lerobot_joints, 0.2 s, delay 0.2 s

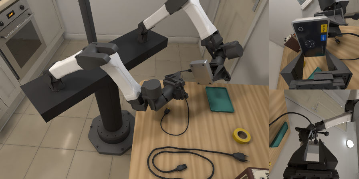R joints 25 58 89 -71 31 79, 487 86 150, 9 99 12, -40 -8 91, 34. L joints -2 47 84 8 23 102, 578 145 157, 29 -91 -29, -86 -12 -50, 70. Camera 780 -448 681, -51 47 -72, 69 72 -2
{"right_j1.pos": 25.1, "right_j2.pos": 57.9, "right_j3.pos": 89.0, "right_j4.pos": -70.8, "right_j5.pos": 31.0, "right_j6.pos": 78.8, "right_grip.pos": 45, "left_j1.pos": -2.1, "left_j2.pos": 47.0, "left_j3.pos": 83.6, "left_j4.pos": 7.7, "left_j5.pos": 23.0, "left_j6.pos": 102.5, "left_grip.pos": 93}

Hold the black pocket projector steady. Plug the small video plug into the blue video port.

{"right_j1.pos": 21.6, "right_j2.pos": 47.1, "right_j3.pos": 105.9, "right_j4.pos": -78.3, "right_j5.pos": 27.7, "right_j6.pos": 77.1, "right_grip.pos": 45, "left_j1.pos": -1.6, "left_j2.pos": 44.8, "left_j3.pos": 81.4, "left_j4.pos": 15.4, "left_j5.pos": 29.5, "left_j6.pos": 89.3, "left_grip.pos": 79}
